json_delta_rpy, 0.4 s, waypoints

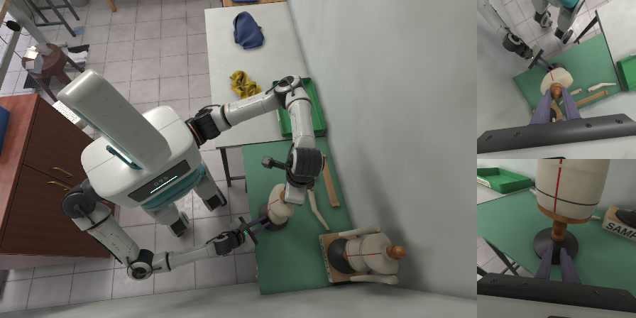R 414 254 831, 4 81 -58, 100 -5 0, 20. L 415 308 1197, 1 0 -100, -69 73 -1, 26. Base. Camera 498 75 1950, -33 21 -92, 58 81 -2

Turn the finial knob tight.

{"right": {"position": {"x": 0.3, "y": 0.4, "z": -6.1}, "rotation": {"roll": -0.5, "pitch": 0.0, "yaw": -0.1}}, "left": {"position": {"x": 0.4, "y": 1.1, "z": -1.1}, "rotation": {"roll": 0.2, "pitch": 0.5, "yaw": -51.6}, "grip": 0.14}, "base": {"forward": 0.0, "left": 0.1, "turn_left": 0.0}}
